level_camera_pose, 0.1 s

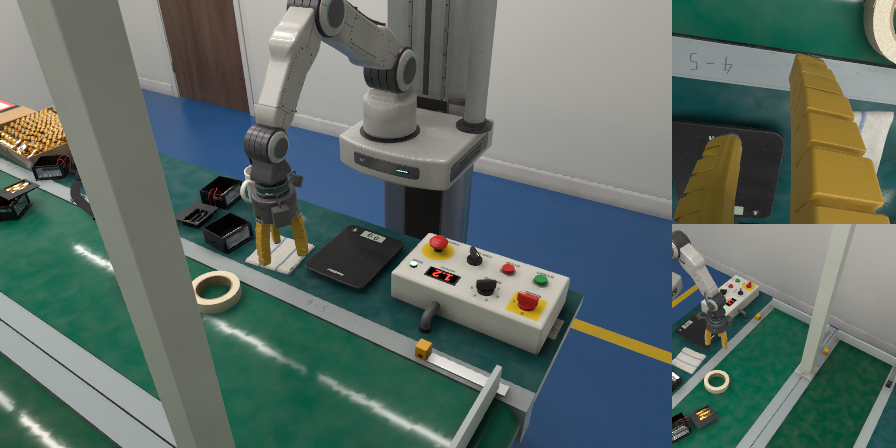R -150 668 906, 0 100 1, -98 0 20, 66. Camera 1557, -3 56 83, 100 6 0
R463667477500600501402500520066

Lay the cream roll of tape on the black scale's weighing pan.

R451671478500600500402500519065
